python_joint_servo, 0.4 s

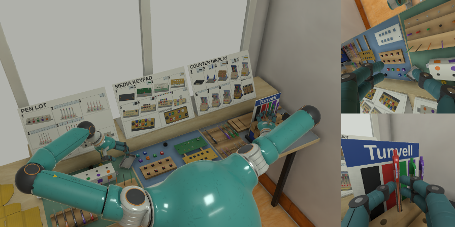R joints 70 105 -115 113 -32 -80 -116, 414 -668 184, 77 -64 3, -64 -77 -1, 6, tips 0 -13 145, 12 10 146, -12 11 146. L joints 109 84 -91 117 125 -56 -65, 421 160 235, 1 -50 -86, 34 82 -47, 50, tips 0 34 145, 12 -33 147, -12 -32 146. Torso joints 462. Base. Camera -542 394 1259, 69 -35 -63, -45 -89 0
right.servo_j([1.216, 1.824, -2.008, 1.965, -0.561, -1.393, -2.030])
right.gripper.move(0.006)
right.move_thumb(0.000, -0.013, 0.145)
right.move_index(0.012, 0.010, 0.146)
right.move_middle(-0.012, 0.011, 0.146)
left.servo_j([1.896, 1.474, -1.587, 2.035, 2.181, -0.981, -1.134])
left.gripper.move(0.050)
left.move_thumb(0.000, 0.034, 0.145)
left.move_index(0.012, -0.033, 0.147)
left.move_middle(-0.012, -0.032, 0.146)
torso.move(0.462)
base.move(0.000, 0.000, 0.000)

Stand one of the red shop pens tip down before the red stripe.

right.servo_j([1.211, 1.817, -2.006, 1.953, -0.560, -1.391, -2.024])
right.gripper.move(0.000)
right.move_thumb(0.000, -0.006, 0.143)
right.move_index(0.012, 0.005, 0.145)
right.move_middle(-0.012, 0.007, 0.144)
left.move_index(0.012, -0.032, 0.146)
left.move_middle(-0.012, -0.033, 0.146)
